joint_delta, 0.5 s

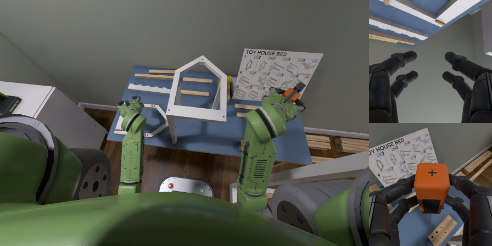R joints -12 -37 50 128 -8 -112 154, 434 -305 379, 67 -58 -47, -64 -77 3, 34, tips 19 -23 144, 18 28 147, -18 26 146, -18 -24 144. L joints 6 -23 8 127 -5 -75 -39, 470 338 182, 67 47 -57, -57 82 1, 42, tips 19 29 147, 18 -29 146, -18 -29 146, -18 29 146. Torso joints 745. Base. Camera 91 7 811, 44 6 -90, 13 -99 0

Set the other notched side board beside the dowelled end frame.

R502484496522497505499485t500536480i499444462m499446464r499551465 L496487500515496501504499t500500500i500500500m500501500r500501500 B560528500
